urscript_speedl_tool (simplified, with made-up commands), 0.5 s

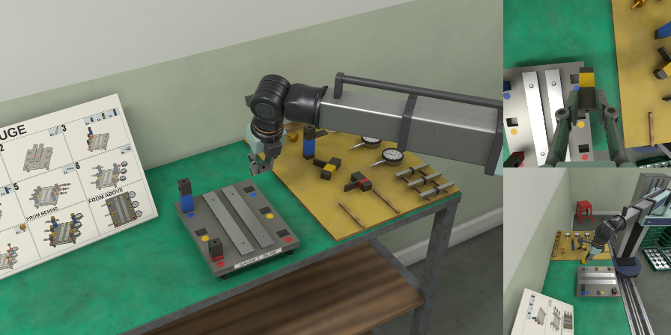R 1 796 1069, -10 94 32, 93 -4 38, 24. Base. Camera 926, -2 60 80, 100 3 0

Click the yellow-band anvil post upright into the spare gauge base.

speedl(in_tool([-0.075, -0.245, -0.022, 0.04, -1.20, -0.08]), a=5)
rq_move(253)
set_base([0.000, 0.000, 0.000])
